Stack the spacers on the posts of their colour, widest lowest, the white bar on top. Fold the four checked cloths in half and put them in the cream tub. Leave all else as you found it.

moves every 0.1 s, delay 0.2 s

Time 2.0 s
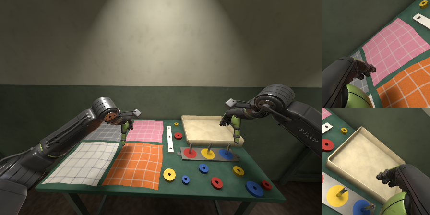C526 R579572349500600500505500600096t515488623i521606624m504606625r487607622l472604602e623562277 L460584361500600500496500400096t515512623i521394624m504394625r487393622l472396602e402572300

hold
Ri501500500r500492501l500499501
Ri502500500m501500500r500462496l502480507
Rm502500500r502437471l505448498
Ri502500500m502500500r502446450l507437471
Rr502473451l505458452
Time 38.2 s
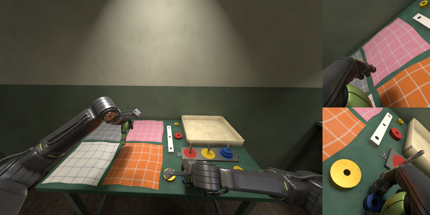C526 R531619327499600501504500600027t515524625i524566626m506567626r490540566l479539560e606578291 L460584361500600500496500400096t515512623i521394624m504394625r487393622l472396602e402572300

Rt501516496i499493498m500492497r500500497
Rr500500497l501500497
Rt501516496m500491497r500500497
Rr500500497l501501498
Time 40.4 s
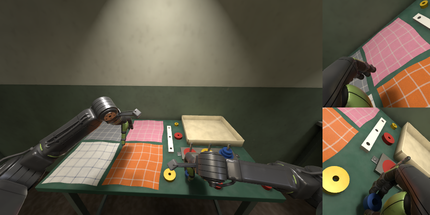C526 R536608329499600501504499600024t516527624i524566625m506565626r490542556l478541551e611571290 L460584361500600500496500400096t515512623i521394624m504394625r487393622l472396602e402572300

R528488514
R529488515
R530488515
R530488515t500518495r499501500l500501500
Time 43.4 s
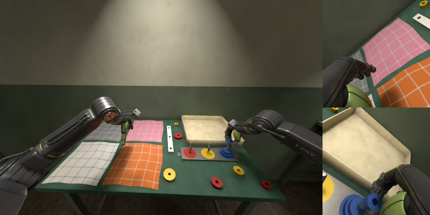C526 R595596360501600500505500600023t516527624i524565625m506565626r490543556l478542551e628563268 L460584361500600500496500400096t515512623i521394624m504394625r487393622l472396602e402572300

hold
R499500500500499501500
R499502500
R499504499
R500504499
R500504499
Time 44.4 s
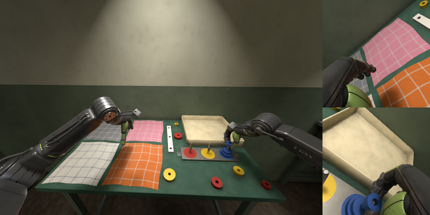C526 R595600360500600500504500600023t516527624i524565625m506565626r490543556l478542551e628564268 L460584361500600500496500400096t515512623i521394624m504394625r487393622l472396602e402572300

R499504499
R499504499
R499504499
R499505499
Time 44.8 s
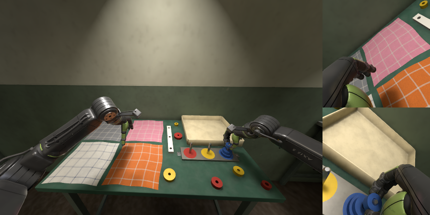C526 R595603360500600500504500600023t516527624i524565625m506565626r490543556l478542551e628565268 L460584361500600500496500400096t515512623i521394624m504394625r487393622l472396602e401572300

R499505499
R500504499
R500504499
R499504499
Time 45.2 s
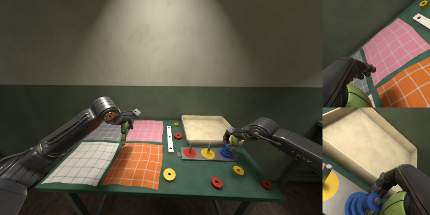C526 R595605360500600500504500600023t516527624i524565625m506565626r490543556l478542551e628566267 L460584361500600500496500400096t515512623i521394624m504394625r487393622l472396602e401572300

R499504499
R499504499
R499504499
R499504499
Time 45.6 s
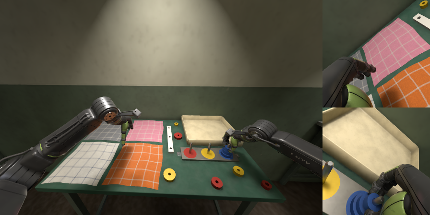C526 R595608360500600500504500600023t516527624i524565625m506565626r490543556l478542551e628566267 L460584361500600500496500400096t515512623i521394624m504394625r487393622l472396602e402572300

R499503498
R499499499500500500500
hold
hold
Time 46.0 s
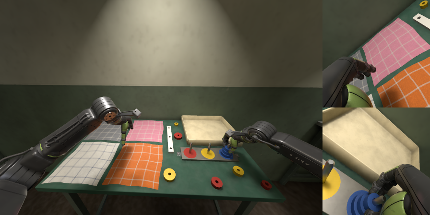C526 R595608360500600501504499600023t516527624i524565625m506565626r490543556l478542551e628567267 L460584361500600500496500400096t515512623i521394624m504394625r487393622l472396602e402572300

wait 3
R499499499499500500500t501518495i498492497m500491496
Rt500507498i499496499m500496498
Rt500499500i500501500m500501500
Rt500497500i501503500m500503500
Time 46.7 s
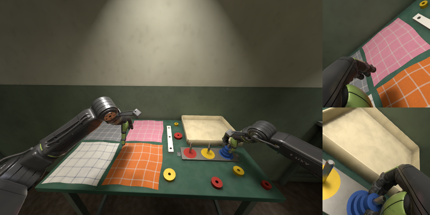C526 R595608360500600500504500600024t515526624i524565625m506565625r490543556l478542551e628567267 L460584361500600500496500400096t515512623i521394624m504394625r487393622l472396602e402572300

Rt500496500i500505500m500505500
Rt500491500i500510500m500511500r500498503l500499503
R500499499t500493500i500508500m500511500r500499503
Rt500496500i500505500r500498507l501498506
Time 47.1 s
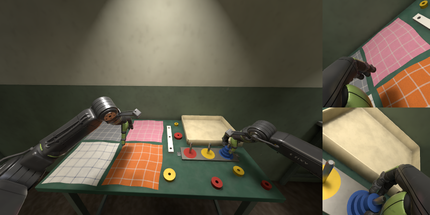C526 R595608360500600500504500600031t515522625i524569625m506569625r490543556l478542551e628567267 L460584361500600500496500400096t515512623i521394624m504394625r487393622l472396602e402572300

Rm500501500l500499503
Rt500501500r500500504l500500503
R499498499m500498500r500500502l500500502
R499493499r500500502
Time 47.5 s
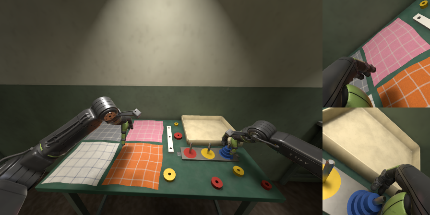C526 R595608360500600500504500600045t515517624i524576625m506578625r490541563l478540556e628567267 L460584361500600500496500400096t515512623i521394624m504394625r487393622l472396602e402572300

R499486499
R499480499l501500501
R500477499r500499501
R500478500499500500500
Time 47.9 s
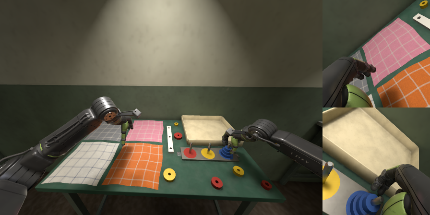C526 R595605360500600500504500600043t515518625i524576625m506576625r490541565l478540558e628565268 L460584361500600500496500400096t515512623i521394624m504394625r487393622l472396602e402572300

R499481500l500499501
R499488500
hold
hold
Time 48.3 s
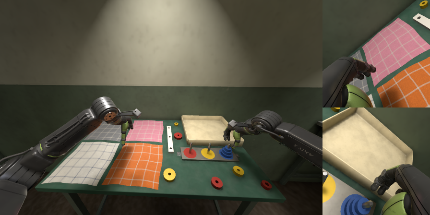C526 R595596360499600499504501600043t515518625i524576625m506576625r490540566l478539559e627563269 L460584361500600500496500400096t515512623i521394624m504394625r487393622l472396602e402572300

R493499502500499499500t500496500i500504500m500503500
R487498506t500488500i500512500m500511500
R482498510500498500500
R478497512501497500500
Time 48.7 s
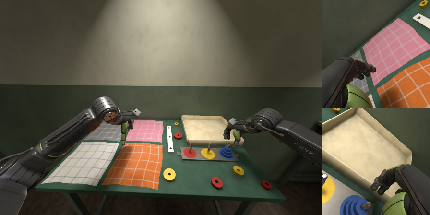C526 R593596361500600499503501600047t515516625i524578625m506578625r490540566l478539560e626563272 L460584361500600500496500400096t515512623i521394624m504394625r487393622l472396602e401572300

R475497514501496500500
R472497516500496500500
R469497518500496500500
R467497519501496500500
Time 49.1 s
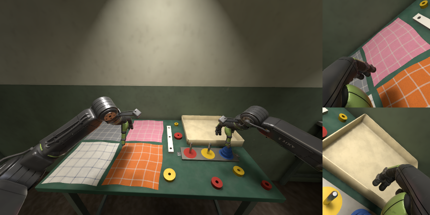C526 R584596367500600499498501600066t515506625i524588625m506587625r490540566l478539560e620564280 L460584361500600500496500400096t515512623i521394624m504394625r487393622l472396602e402572300

R466497519501496500500
R464496520501495500500
R463496521501495500500
R463497522500495500500
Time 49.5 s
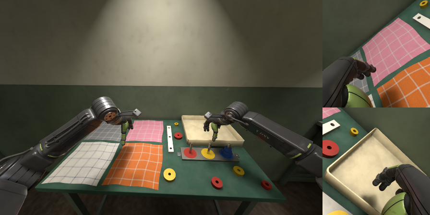C526 R569595376500600499492501600066t515506625i524588625m506587625r490540566l478539560e610563291 L460584361500600500496500400096t515512623i521394624m504394625r487393622l472396602e402572300

R463497522500495500500
R462496521501495500500
R463496521501495500500
R464497521501495500500
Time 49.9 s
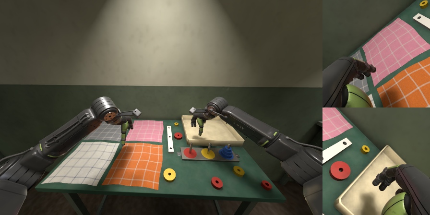C526 R553594386500600499484501599066t515506625i524588625m506587625r490540566l478539560e596562301 L460584361500600500496500400096t515512623i521394624m504394625r487393622l472396602e402572300

R467503519501496500500
R470509517501496499500
R479517512501496500500
R487524507501496500500
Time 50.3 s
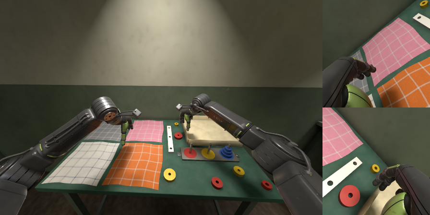C526 R539595395500600499478501597066t515506625i524588625m506587625r490540566l478539560e580560308 L460584361500600500496500400096t515512623i521394624m504394625r487393622l472396602e402572300

R495528503501497500500
R499526500501497500500
R501521499
R501516499501498500500
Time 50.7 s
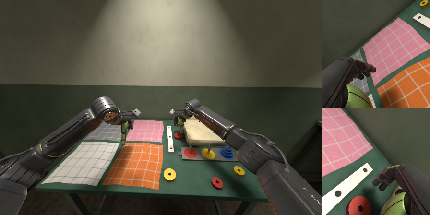C526 R533605399501600500472501596066t515506625i524588625m506587625r490540566l478539560e576565309 L460584361500600500496500400096t515512623i521394624m504394625r487393622l472396602e402572300

R501508498
R501502498
hold
hold
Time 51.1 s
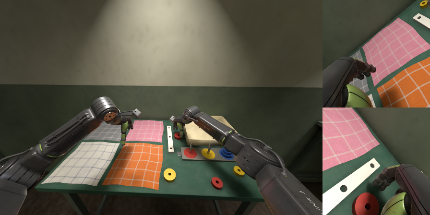C526 R533611398501600500470500595066t515506625i524588625m506587625r490540566l478539560e577568308 L460584361500600500496500400096t515512623i521394624m504394625r487393622l472396602e402572300

hold
hold
R501499499
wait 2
R501499498
R502501499500500501500
R503503499499500501500
R503504499
R502504499500500501500
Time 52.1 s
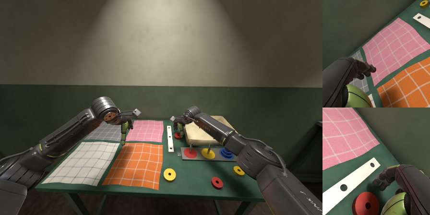C526 R534612399500600500470500595066t515506625i524588625m506587625r490540566l478539560e577568308 L460584361500600500496500400096t515512623i521394624m504394625r487393622l472396602e402572300

R501505500
R501505499
R500505499
R501504499
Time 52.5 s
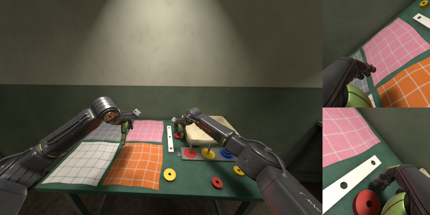C526 R534614399499600500470500595066t515506625i524588625m506587625r490540566l478539560e577569308 L460584361500600500496500400096t515512623i521394624m504394625r487393622l472396602e402572300

R500504498
R500504498
R501505499
R501505499
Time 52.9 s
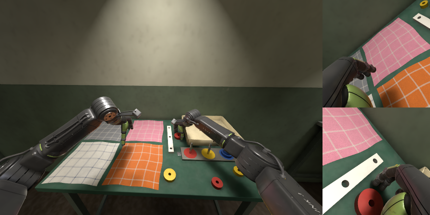C526 R534617399499600500470500595066t515506625i524588625m506587625r490540566l478539560e577571308 L460584361500600500496500400096t515512623i521394624m504394625r487393622l472396602e402572300

R500505499
R500504499
R500503498
R501498498m501502500
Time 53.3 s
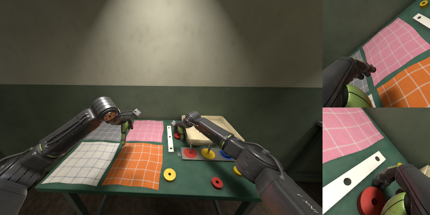C526 R534619399499600500470500595066t515506625i524588625m506587625r490540566l478539560e576572308 L460584361500600500496500400096t515512623i521394624m504394625r487393622l472396602e402572300

hold
hold
R500499499
hold
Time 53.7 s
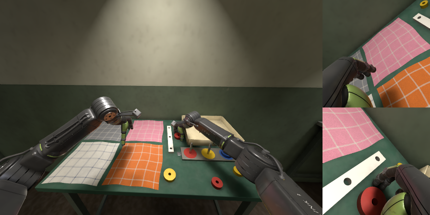C526 R534619399499600500470500595067t515506624i524588625m507588625r490540566l478539560e577571308 L460584361500600500496500400096t515512623i521394624m504394625r487393622l472396602e402572300

Rm500500501
Rt500505500i500494500m500495500
hold
Ri500494500m500495500
Rt500504500i500494500m500495500
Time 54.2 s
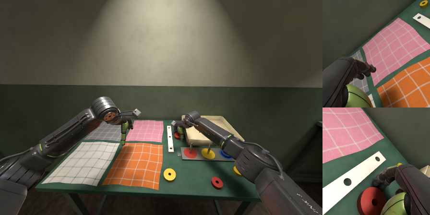C526 R534619399499600500470500595060t515509625i524583625m507585625r490540566l478539560e576571308 L460584361500600500496500400096t515512623i521394624m504394625r487393622l472396602e402572300

Rt500504500m500495500
Rt500504500i500495500m500495500
Rt500504500i499500500m500495500
Rt500499500m500495500
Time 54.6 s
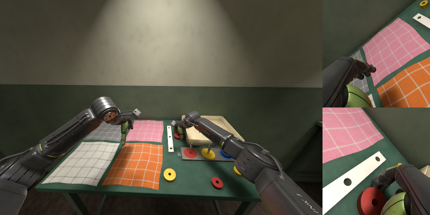C526 R534619399499600500470500595052t515512625i524579625m507580625r490540566l478539560e576571308 L460584361500600500496500400096t515512623i521394624m504394625r487393622l472396602e402572300

Rt500506500i499496500m500497500
R501499498t501515498i500492499m500494498r500500497l501500497
Rt501522497i499490499m499492498
Rm499491498r500500497
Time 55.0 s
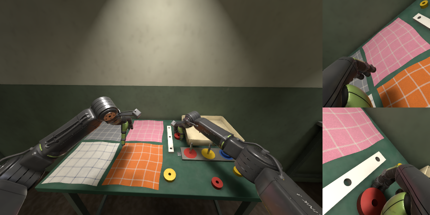C526 R534619399499600500470500595050t515513625i524578625m507578625r490540565l478539559e576571308 L460584361500600500496500400096t515512623i521394624m504394625r487393622l472396602e402572300

Rt501521496i499489498m500489497r500500497l501501497
Ri499488498
Rr500500497
Rr500501497l500500498
hold
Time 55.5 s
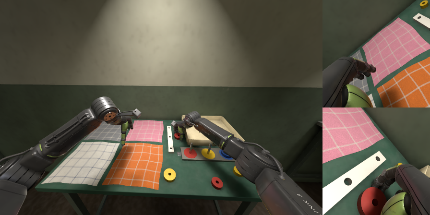C526 R534619399499600500470500595048t515514624i524578625m507578625r490540561l479540555e577571308 L460584361500600500496500400096t515512623i521394624m504394625r487393622l472396602e402572300

R501495499m499490498r500501497l500500498
R501489499500501500500
R500482499500503500500
R500477499500504500500r500501499l500501499
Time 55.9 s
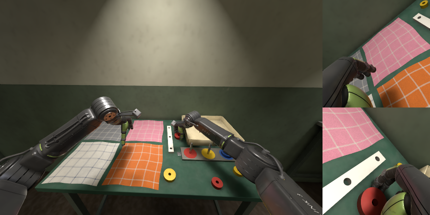C526 R535617399499600500470500595048t515514624i524577625m506578625r490541558l479540552e577571308 L460584361500600500496500400096t515512623i521394624m504394625r487393622l472396602e402572300

R501474498500504500500
R501471496500504500500
R502470492500505500500r499501499l500501499
R505472485500506500500
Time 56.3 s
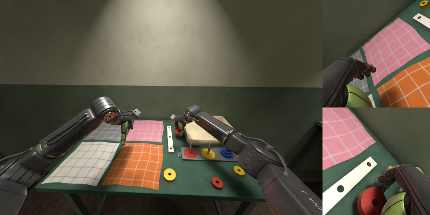C526 R535605398499600500477500597048t515514624i524577625m506578625r490542557l478541551e578565308 L460584361500600500496500400096t515512623i521394624m504394625r487393622l472396602e402572300

R507475477500506500500
R509479472500506499500
R510483469500506500500
R510486467499506500500
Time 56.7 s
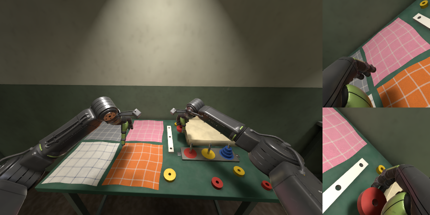C526 R537597390500600500485500599048t515514624i524577625m506578625r490542556l478542551e587561306 L460584361500600500496500400096t515512623i521394624m504394625r487393622l472396602e402572300

R510488466499505500500
R510491466499505500500
R510494468499505500500
R509497470500505500500
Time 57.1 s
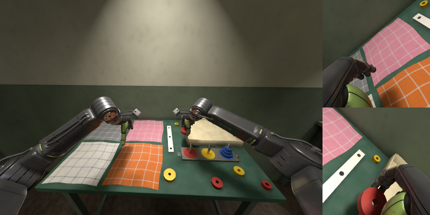C526 R541592376500600500494500600048t515514624i524577625m506578625r490542556l478542551e598560300 L460584361500600500496500400096t515512623i521394624m504394625r487393622l472396602e402572300

R508500472500505500500
R506504476499504500500
R504508483499504500500
R503511491499503499500e503509497
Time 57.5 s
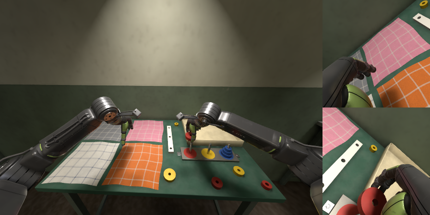C526 R544592364500600501501499600048t515514624i524577625m506578625r490542556l478542551e605560296 L460584361500600500496500400096t515512623i521394624m504394625r487393622l472396602e402572300

R501509496
R500504499
R500500499
hold
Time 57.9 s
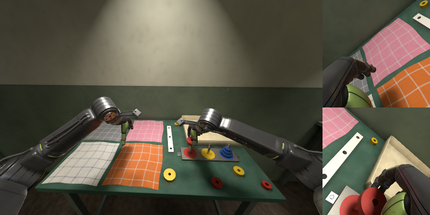C526 R545596362500600500504500600048t515514624i524577625m506578625r490542556l478542551e606563295 L460584361500600500496500400096t515512623i521394624m504394625r487393622l472396602e402572300

hold
R500499499500501501500
R500501500
R500502500
R500503500
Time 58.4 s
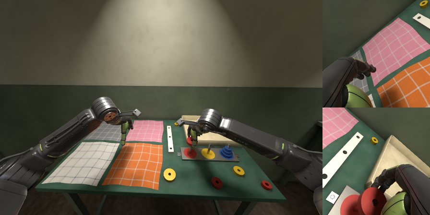C526 R545597362500600500504500600048t515514624i524577625m506578625r490542556l478542551e606564295 L460584361500600500496500400096t515512623i521394624m504394625r487393622l472396602e402572300

R500504499
R500505499t500521497m501490498r500501500
R500505499
R500505499
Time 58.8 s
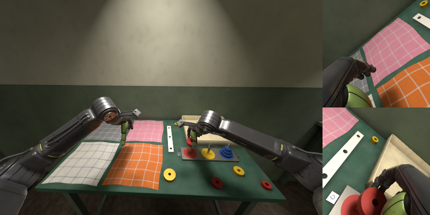C526 R545599362500600500504500600048t515515624i524578625m506578625r490542556l478542551e606564294 L460584361500600500496500400096t515512623i521394624m504394625r487393622l472396602e402572300

R500505499
R500505498
R500504498
R500504499
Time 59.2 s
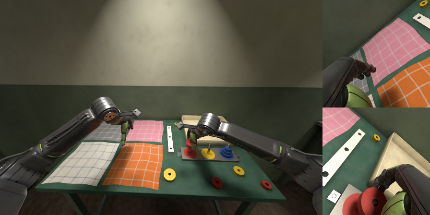C526 R545602362500600500504500600048t514515625i524578625m507578625r490543556l478542551e606566294 L460584361500600500496500400096t515512623i521394624m504394625r487393622l472396602e402572300

R500504499
R500504499
R500504499
R500505499t502521496m500489497
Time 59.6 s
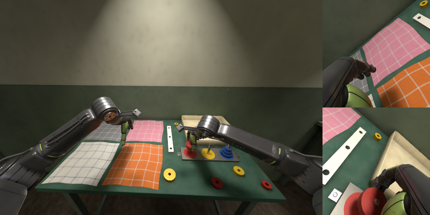C526 R545604362500600500504500600048t514515625i524577625m507578625r490543556l478542551e606567294 L460584361500600500496500400096t515512623i521394624m504394625r487393622l472396602e402572300

R500505499
R500504499
R500504498
R500504498
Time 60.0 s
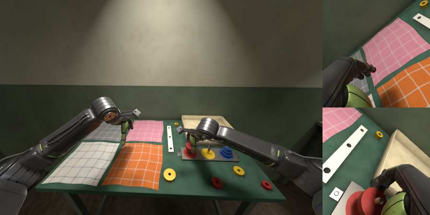C526 R545607362500600500504500600048t514515624i524577625m507578625r490543556l478542551e606568294 L460584361500600500496500400096t515512623i521394624m504394625r487393622l472396602e402572300

R500505499
R500505499
R500504499t503521496
R500504499
